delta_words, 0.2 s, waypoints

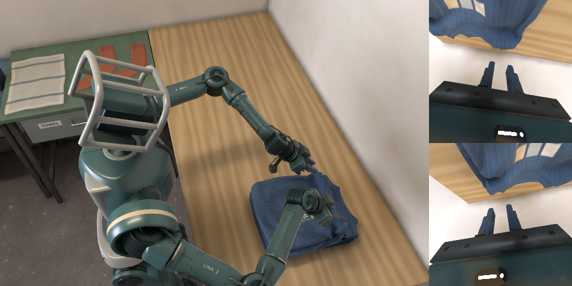R 359 1123 643, 65 73 19, -30 1 96, 26. L 321 1116 828, 70 71 6, -10 0 100, 26. Base. Camera 2114, -2 76 65, 100 3 0

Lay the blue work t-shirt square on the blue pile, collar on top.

R right 2 down 4 near 2 tipnear 5 ccw 6 open 22 L right 1 down 4 away 1 tipnear 6 ccw 7 open 21
